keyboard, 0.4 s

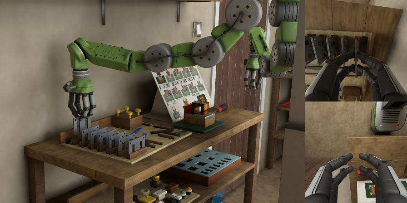R 510 398 2120, 0 100 0, -60 0 -80, 14, tips 18 -15 146, 18 15 146, -18 15 147, -18 -15 147. L -260 426 1583, 2 100 1, -85 1 53, 0, tips 18 6 146, 18 -8 146, -18 -7 146, -18 7 146. Base. Camera 536, 0 22 97, 100 -2 0

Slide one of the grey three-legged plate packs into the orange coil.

L> d52 r43 w21 i2 q9 l12
